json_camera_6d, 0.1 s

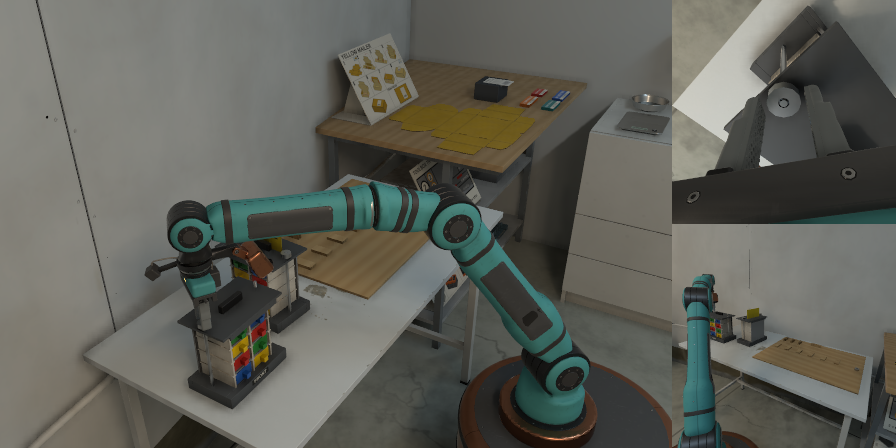R -282 200 1362, 2 87 48, -45 -43 79, 34. Base. Camera 1045, -2 -88 -48
{"arm": {"position": [-0.282, 0.200, 1.362], "rotation": [-0.895, 0.233, -0.381, -0.446, -0.425, 0.787], "gripper": 0.034}, "base": [0.000, 0.000, 0.000]}

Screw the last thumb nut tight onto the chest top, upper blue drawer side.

{"arm": {"position": [-0.273, 0.166, 1.358], "rotation": [-0.865, 0.261, -0.429, -0.501, -0.410, 0.762], "gripper": 0.034}, "base": [0.000, 0.000, 0.000]}
